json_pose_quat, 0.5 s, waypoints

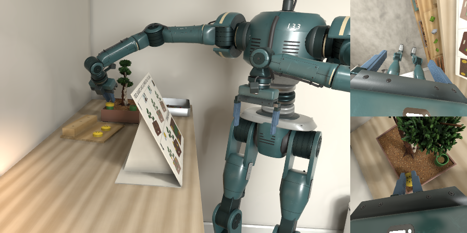R 253 -676 961, -60 -15 -79, -24 97 -1, 16. L 360 60 1020, 0 0 -100, 0 -100 0, 110. Base. Camera 1340 447 1317, -79 -55 -26, -58 81 5
{"right": {"position": [0.253, -0.676, 0.961], "rotation": [0.324, 0.112, -0.939, 0.042], "gripper": 0.016}, "left": {"position": [0.360, 0.060, 1.020], "rotation": [0.001, 1.000, 0.000, 0.001], "gripper": 0.110}, "base": [0.000, 0.000, 0.000]}

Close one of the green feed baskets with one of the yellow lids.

{"right": {"position": [0.253, -0.676, 0.947], "rotation": [0.322, 0.114, -0.939, 0.040]}, "left": {"position": [0.360, 0.059, 1.019], "rotation": [0.000, 1.000, 0.000, 0.000]}}
